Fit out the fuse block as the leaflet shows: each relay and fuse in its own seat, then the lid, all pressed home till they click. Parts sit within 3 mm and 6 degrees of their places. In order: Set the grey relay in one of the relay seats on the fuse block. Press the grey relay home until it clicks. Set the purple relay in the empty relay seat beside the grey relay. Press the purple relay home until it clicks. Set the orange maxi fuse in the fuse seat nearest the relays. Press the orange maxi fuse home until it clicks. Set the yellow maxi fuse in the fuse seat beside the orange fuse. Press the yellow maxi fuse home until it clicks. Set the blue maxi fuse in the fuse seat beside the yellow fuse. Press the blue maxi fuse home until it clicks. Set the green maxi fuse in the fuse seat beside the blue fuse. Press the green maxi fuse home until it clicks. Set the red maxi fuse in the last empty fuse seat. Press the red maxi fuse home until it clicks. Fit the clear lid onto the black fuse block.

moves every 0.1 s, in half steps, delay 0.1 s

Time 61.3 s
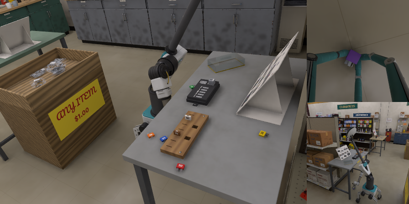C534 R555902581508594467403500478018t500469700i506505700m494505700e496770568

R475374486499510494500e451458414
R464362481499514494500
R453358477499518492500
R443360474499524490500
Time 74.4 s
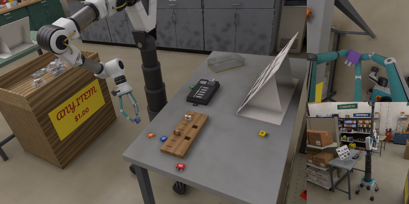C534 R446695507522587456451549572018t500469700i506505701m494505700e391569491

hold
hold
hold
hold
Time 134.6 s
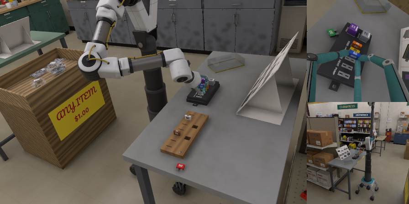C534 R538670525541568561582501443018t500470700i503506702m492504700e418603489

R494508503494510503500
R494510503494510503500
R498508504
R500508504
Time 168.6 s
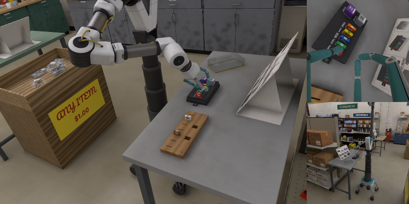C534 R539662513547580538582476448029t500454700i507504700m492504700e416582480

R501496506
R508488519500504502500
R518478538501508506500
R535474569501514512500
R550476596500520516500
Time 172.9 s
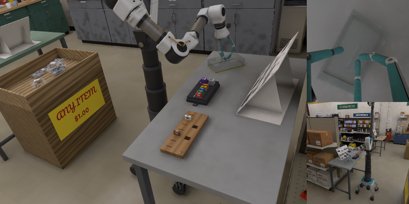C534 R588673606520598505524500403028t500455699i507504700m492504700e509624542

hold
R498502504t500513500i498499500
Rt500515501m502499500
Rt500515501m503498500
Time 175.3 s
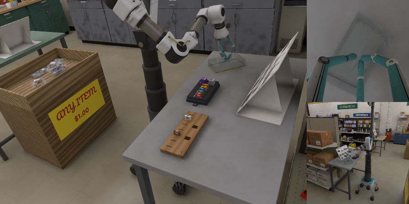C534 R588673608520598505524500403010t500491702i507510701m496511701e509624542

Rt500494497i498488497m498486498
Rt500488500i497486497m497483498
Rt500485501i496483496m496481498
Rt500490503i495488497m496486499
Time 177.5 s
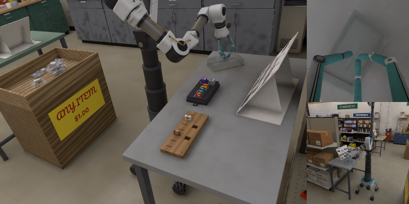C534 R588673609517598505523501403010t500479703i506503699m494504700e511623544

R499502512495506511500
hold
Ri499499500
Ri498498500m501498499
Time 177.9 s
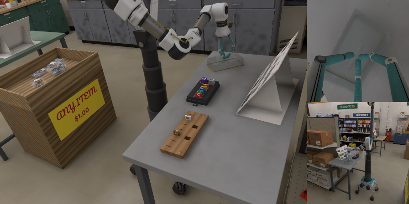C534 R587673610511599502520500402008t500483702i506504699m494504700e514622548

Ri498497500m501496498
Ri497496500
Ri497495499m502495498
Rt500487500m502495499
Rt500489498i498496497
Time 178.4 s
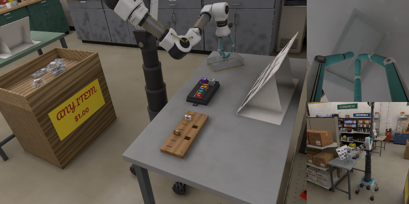C534 R587673610511599502519500402008t500482703i505503700m494503699e514622549

Rt500491497i498498497m503497500
Rt500489497i500502499m501502500
Rt500495500i500503501m500503501
Rt500503500
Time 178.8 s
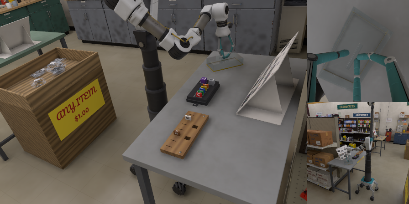C534 R587674610510599502519500402015t500470700i505501698m495500699e514622549

Rt500510500
Rt500509500
Rt500505500
Rt500503500
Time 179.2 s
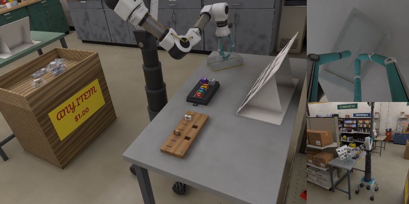C534 R587674610510599502519500402012t500476700i506503700m494503700e514622549

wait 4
R500500500
hold
hold
Rt500509500
Rm501502499
Rt500512499m502502499
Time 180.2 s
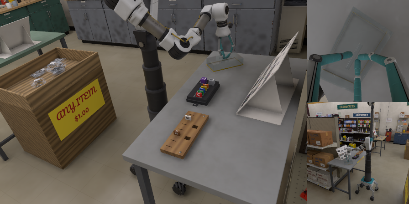C534 R587674610511599502519500402010t500479700i506503700m494503700e514622549

Rt500514498
Rt500515497m501499500
Rt500514496i499496499m501496500
Rt500512495i499492498m501492499
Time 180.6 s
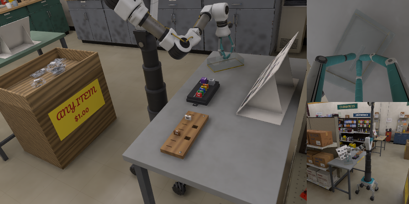C534 R587674610511599502519500402007t500488701i506507700m494507700e514622549

Rt500510494i498488497m501488498
Rt500507494i498485496m501484497
Rt500506495i497483496m501482497
hold
hold
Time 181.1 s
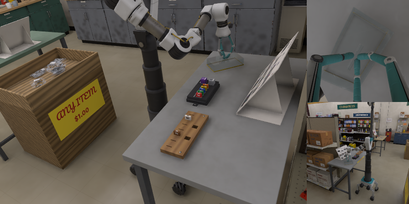C534 R587674610510599501519499402007t500482699i506500699m494500699e514622549

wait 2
R498484502
R498466502e511486491
R498440500e527464473
R495420494500498500500e539440452
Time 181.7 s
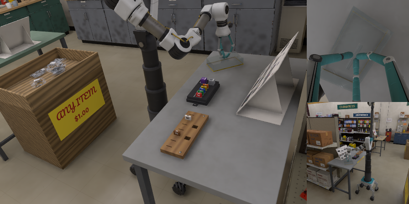C534 R587672610510599502519500402008t500480699i506498699m494498699e514622549

R483408474500490500500e542418415
R467406449500484500500e529412391
R452422424500476502500e509412366
R439442408500472502500e482430365
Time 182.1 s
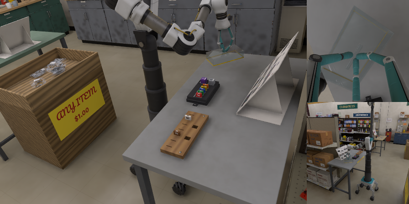C534 R586660607511599502523499403009t500480699i506498699m494498699e520611538

R433464396500468502500e459448367
R431480392500466502500e446444365
R431490388500466502500e433450370
R431494388500466502500e424456379
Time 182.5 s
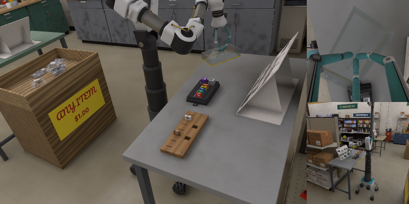C534 R576653592511599504538499407009t500480699i506498699m494498699e515602518

R431496390500466502500e413468390
R431498390500466502500
R431496392500464502500
R431496390498464500500
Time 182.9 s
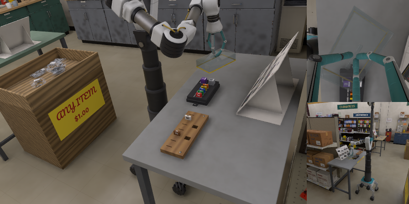C534 R567653576510599505552500415009t500480699i506498699m494498699e503596500

R431498390498464500500
R431500390498466500500
R431506390500466502500
R433510394500466502500
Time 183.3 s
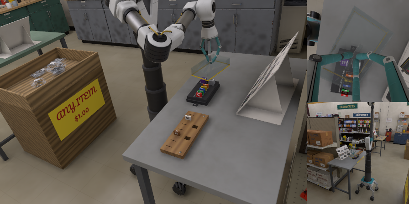C534 R555653557509599507569499428009t500480699i506498699m494498699e486592487

R440514403498470502500
R448514419498474500500
R460512440498480500500
R472510457500486502500
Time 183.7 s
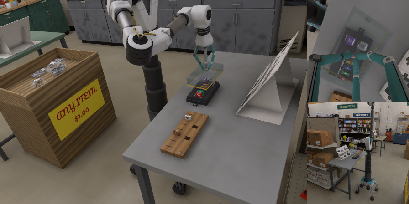C534 R546655543507599508579499439009t500480699i506498699m494498699e469588479

hold
R493502489
R498500498498498500500
hold
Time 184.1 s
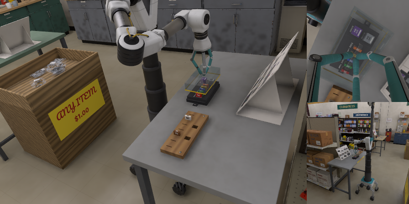C534 R542657536506599509584500445009t500480699i506498699m494498699e463587477

hold
hold
R504510502500498504500
R508524499503496506500
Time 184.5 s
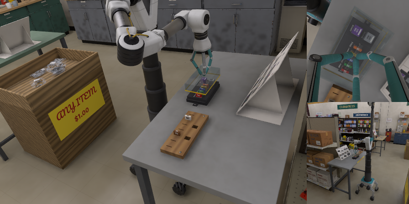C534 R542657535506599508584499446009t500480699i506498699m494498699e463587477

R512538497503496510500
R512542497503496510500
R508536497501496508500
R504528500
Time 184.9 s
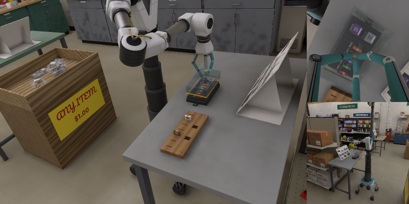C534 R543661535503600510585503447009t500480699i506498699m494498699e465589478

R498518504
R493510507
R489508509498500496500
R489508509495500490500
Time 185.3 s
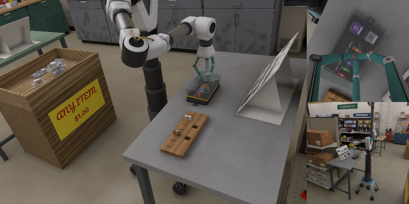C534 R543666534500600510585505448009t500480699i506498699m494498699e466590479

R491512509493500489500
R493512507
R496508504495500494500
R498504504498500496500
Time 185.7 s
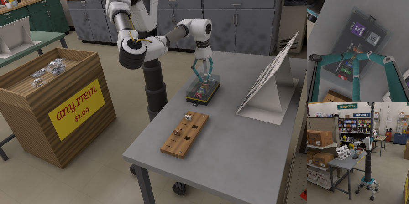C534 R542668535504600507586500448009t500480699i506498699m494498699e463592479

hold
hold
R498498502
hold
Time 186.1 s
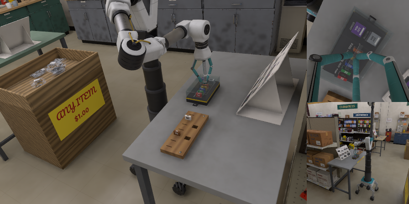C534 R542669535506600506586498448009t500480699i506498699m494498699e463593480

hold
R500506502
R500514502
R500520502
R498526502t500509501i500507501m500508501
R498532502t500509502i500512502m501513501
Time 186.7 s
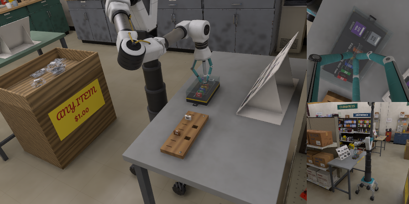C534 R542669535506600506586498448009t500480699i506498699m494497699e463593480

R500538502t500508503i500516502m501518501
Rt500508503i500507501m501516502
Rt500508503i499500500m500511502
R510528495i499491499m499500502
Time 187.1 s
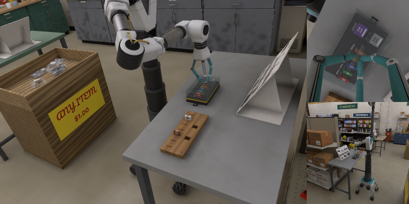C534 R541669536505600507586499449013t500487700i506511700m496512699e463593480

R512516495
R512508495t500498498m498484499
R510504497t500497496i499494498m499485498
R508502497t500494497i499493498m500492499
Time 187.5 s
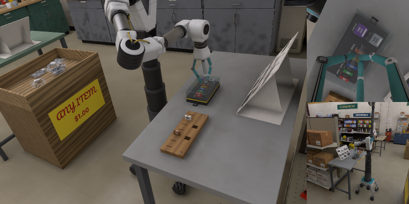C534 R541669536505600507586500449009t500486702i506505700m494509701e463593480

Rt500502496m501499499
Rt500510496i499501500m502503499
Rt500518497i499505501m502506500
hold
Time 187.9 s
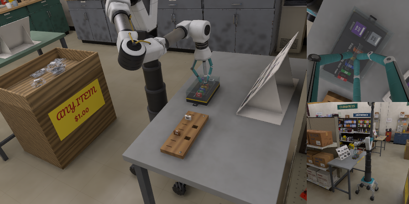C534 R542669535505600507586499449008t500480698i506500699m494501699e463593480

Rt500507502i500501500m500501501
Rt500490501i508504500m492504500
Rt500488499
Rt500493496
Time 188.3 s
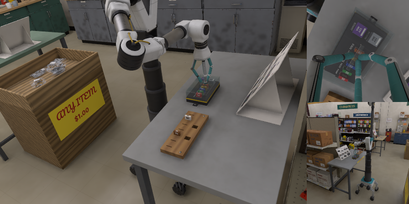C534 R541669535506600506586499449011t500482701i507504699m493505700e462593480

R498500504t500493496i502501500
Rt500496499m498501500
Rt500498501m497501500
Rt500501502
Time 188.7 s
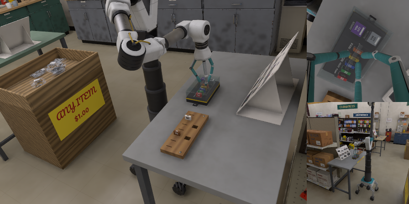C534 R542669535506600506586498448027t500471696i513508700m487508699e462593480

hold
Rt500501501m498500501
Rm499499501
hold
Rm500499501
Rm501498501
hold
Rm501498501
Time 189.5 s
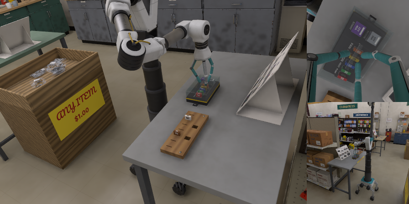C534 R542669535506600506586498448027t500472699i513508700m487508700e462593480

R500498504m501498500
R500486504m501499499
R498470504m501499498
R498434502m500501498
R498400500m499501500
R496374500t500499500
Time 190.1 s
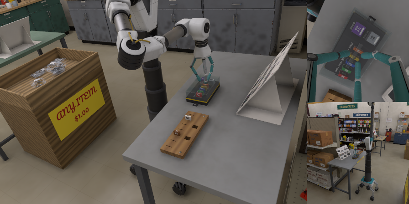C534 R542665535506600506586498448025t500472699i513508700m488507698e463592479

R494368499e506432477
R494388499m500500501
R494414499
R496448500
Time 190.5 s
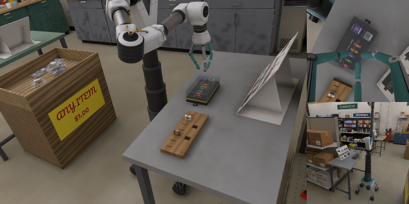C534 R541647534506600506586498448027t500471699i513508700m487508699e464583476

Rt500500501
hold
hold
hold
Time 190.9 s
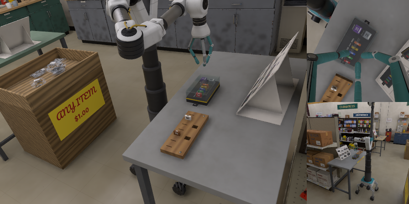C534 R541641534506600506586498448027t500471699i513508700m487508699e464580475

R500498504
hold
hold
R500498504
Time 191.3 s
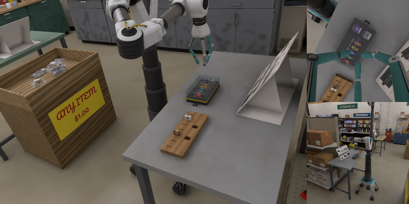C534 R541641534506600506586498448027t500471700i513508700m487508699e465579475

hold
hold
R500498504
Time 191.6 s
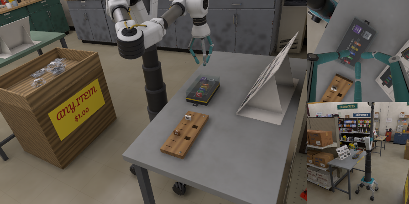C534 R541641534506600506586498448027t500471700i513508700m487508699e465579475

done
